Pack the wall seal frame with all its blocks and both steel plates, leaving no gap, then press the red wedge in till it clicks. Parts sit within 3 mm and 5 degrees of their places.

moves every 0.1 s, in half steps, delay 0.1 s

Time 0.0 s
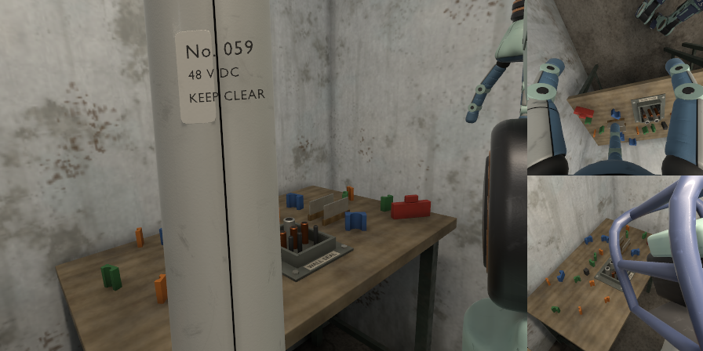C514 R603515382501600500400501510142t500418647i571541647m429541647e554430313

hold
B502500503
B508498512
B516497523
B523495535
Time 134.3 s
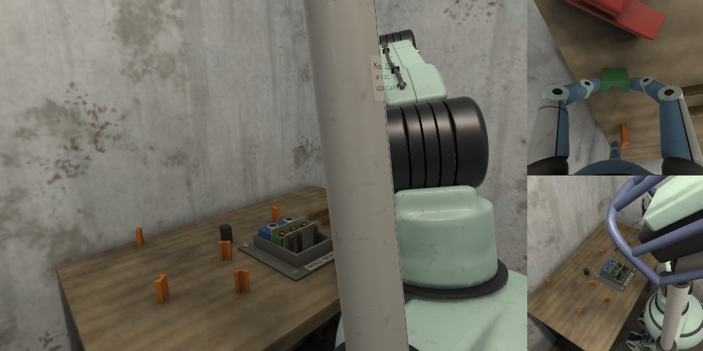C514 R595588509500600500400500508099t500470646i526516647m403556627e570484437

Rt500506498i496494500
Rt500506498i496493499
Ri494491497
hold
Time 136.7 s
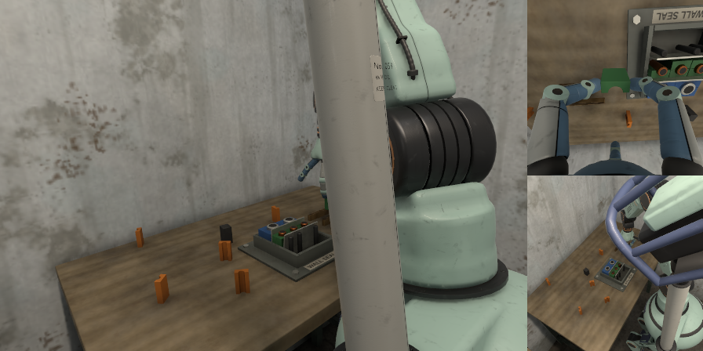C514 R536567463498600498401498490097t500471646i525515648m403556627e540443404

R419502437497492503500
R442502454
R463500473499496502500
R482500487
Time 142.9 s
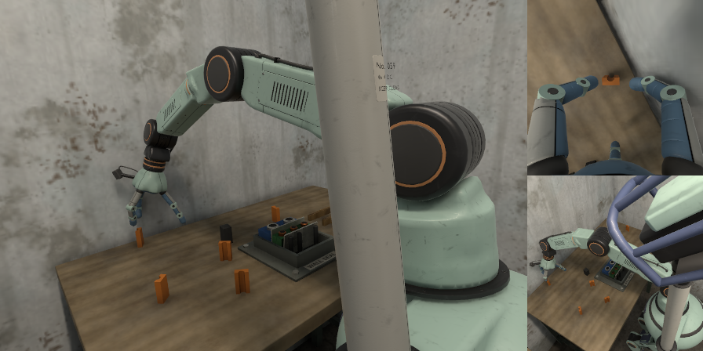C514 R405580465467594496533516593104t500464646i527516646m403556627e485490414

R493518499497496497500i509503501
R493532496i509503501
R494538495495496496500i509503501
R497534497
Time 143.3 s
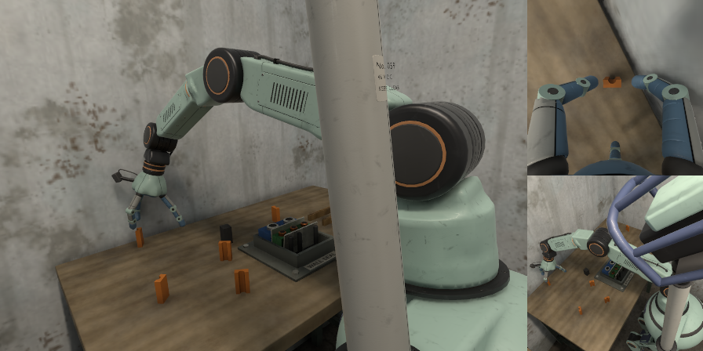C514 R404583464467594496532515594106t500465646i532517647m403556627e485491414

R499528502i503502500
Ri502502500
Rt500501500
hold
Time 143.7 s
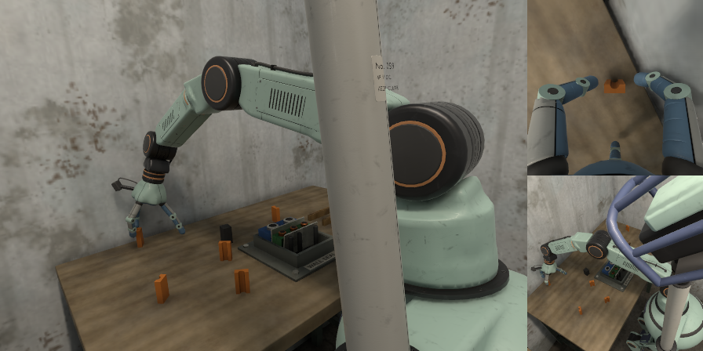C514 R404588463468594495531516594109t500465646i536518647m403556627e484494415

hold
Rt500508500i504503500
hold
Rt500508500
Rt500506499i504503500
Rt500504500
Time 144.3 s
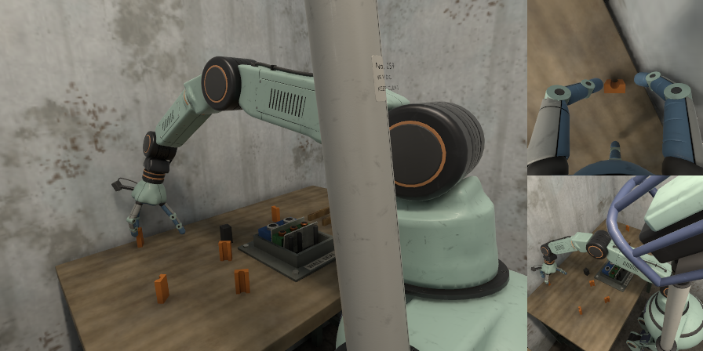C514 R404588463468594495531516594104t500472646i536518647m403556627e484494415

Rt500502500i502502500
Ri502502500
Rt500499500
hold
hold
Ri503503499
Ri502502499
Ri502502500
Ri503503500
hold
hold
Ri502502500
hold
hold
Ri503503500
hold
Ri502502500
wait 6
Rt500492500i508504500
hold
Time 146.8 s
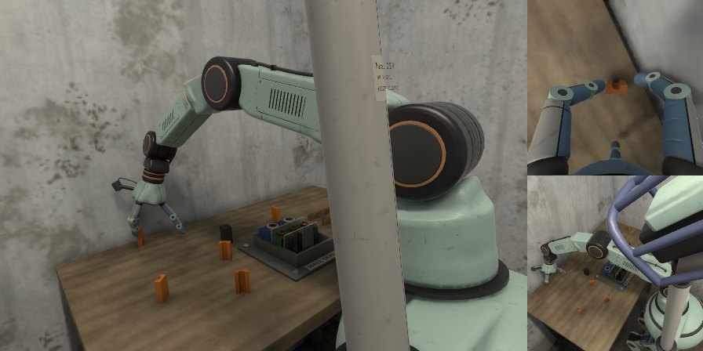C514 R404588463468594495531516594101t500476646i535518647m403556627e484494415

Rt500492500i508504500
R499504504i507504500
Ri506505499
Ri505505499
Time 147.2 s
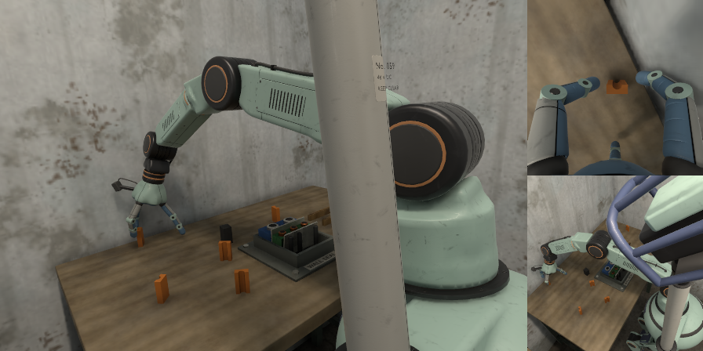C514 R404588463468594495531516594109t500467646i539519648m403556627e484494415

Rt500501500i504505499
Ri502502500
Ri503502500
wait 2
R499494507
R499486507i502502500
R499472507i503502500
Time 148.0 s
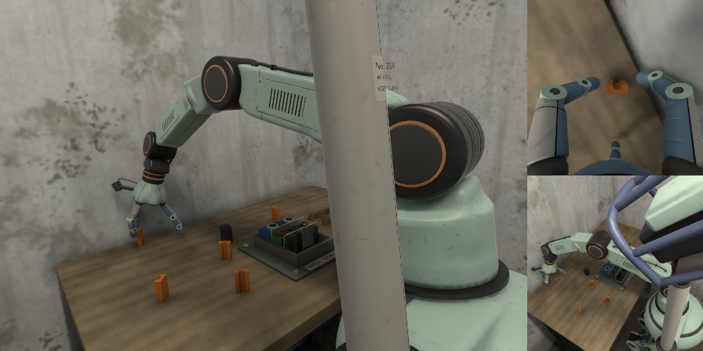C514 R404588463468595494531516594109t500467646i538519648m403556627e484494415

R500462506
R500466506498500499500
R500476506
R498486506i504502500
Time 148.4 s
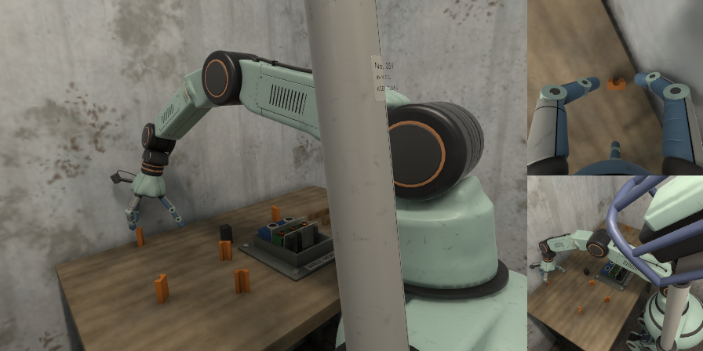C514 R404582464468595494531517593107t500467646i536519648m403556627e484491414

hold
hold
hold
R502504507500498500500
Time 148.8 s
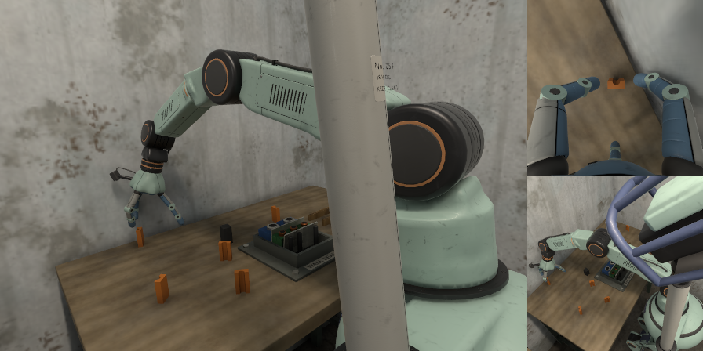C514 R404581464469595493532517593106t500467646i534518648m403556627e484491414

R503512508i504502500
R502524507500498500500
R502534507
R502532504
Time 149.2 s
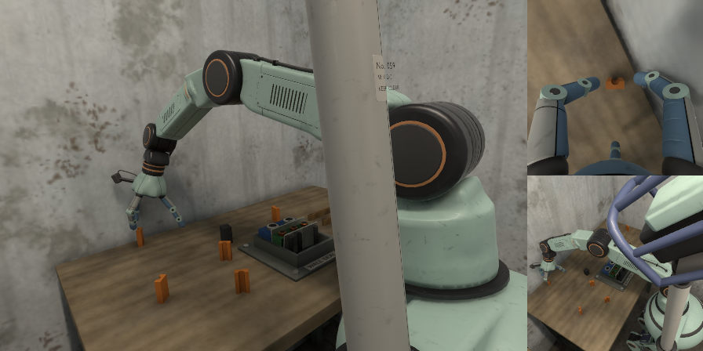C514 R404583464467594495531516594107t500467646i536517648m403556627e485491414

R502524504
R500516503i502502500
hold
hold
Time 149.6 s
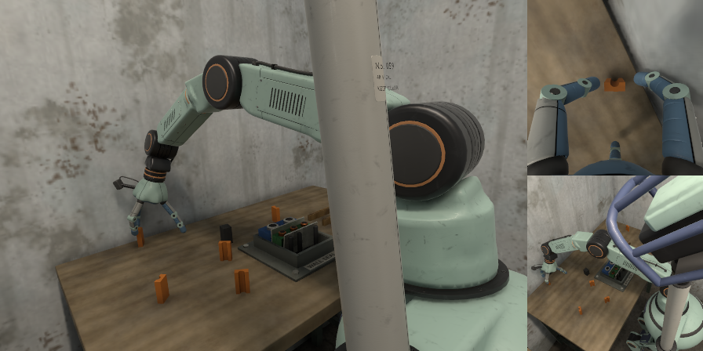C514 R404587464467594495531516594107t500467646i536517648m403556627e484493415

hold
Rt500507500i501505498
Ri501504499
Rt500507500
R500502506t500504500
hold
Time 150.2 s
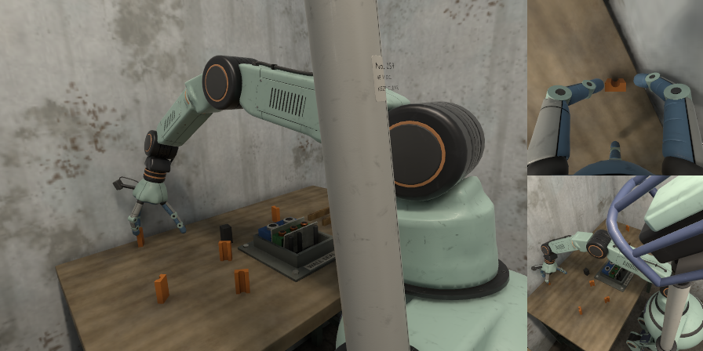C514 R404587464467594495531516594102t500474646i534518647m403556627e484494415

hold
Ri502502500
Rt500499500
hold
Ri502503500
hold
Ri502502500
Ri502504499
hold
hold
hold
Ri502503500
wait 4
Ri502502500
hold
hold
Ri501503500
hold
hold
hold
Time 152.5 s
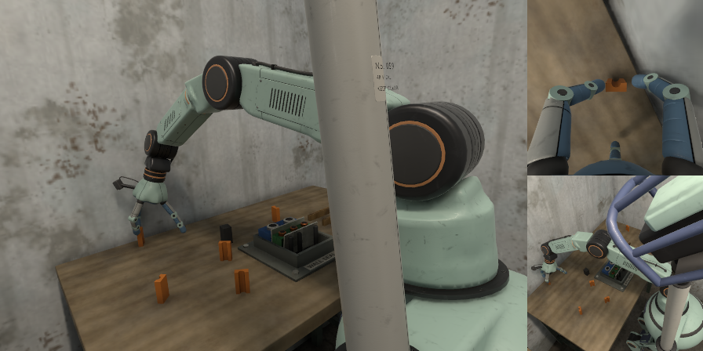C514 R404587464468594495530516594099t500475646i531516646m403556627e484494415

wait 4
Ri501502500
hold
hold
Rt500492500i506504500
hold
Rt500492500
Rt500497500i506505500
Ri505506500
